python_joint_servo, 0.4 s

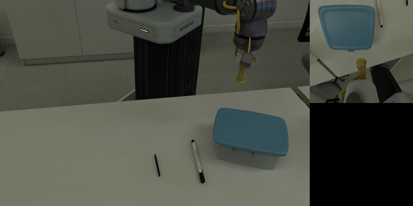R joints -61 97 107 107 0 -97 27, 385 603 178, 0 0 -100, 56 -83 0, 40. Torso joints 522. Camera 1041 811 590, -65 -47 -60, -59 81 1
arm.servo_j([-1.063, 1.700, 0.107, 0.107, 0.000, -1.696, 0.465])
arm.gripper.move(0.040)
torso.move(0.522)

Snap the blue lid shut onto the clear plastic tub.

finish()
